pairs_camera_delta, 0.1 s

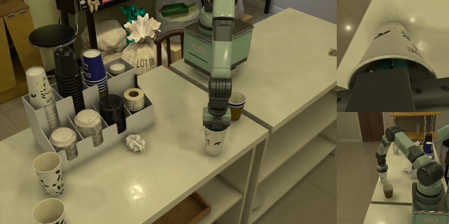R 170 91 1396, 0 77 64, -100 -3 3, 6. Camera 1032, 0 -77 -63

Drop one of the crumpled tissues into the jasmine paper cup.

position x=+0 y=+2 z=+2 rotation rx=-0.1 ry=+0.0 rz=+0.0 grip=-1
